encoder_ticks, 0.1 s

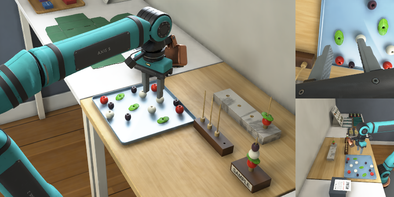R joints -15 -24 114 0 90 -11, 396 88 125, 0 -1 -100, -43 90 -1, 43. Camera -93 -864 834, 37 74 -57, 90 -44 0
1877,1773,3344,2043,3074,1927,43

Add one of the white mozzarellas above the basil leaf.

1772,1726,3402,2047,3061,2203,43
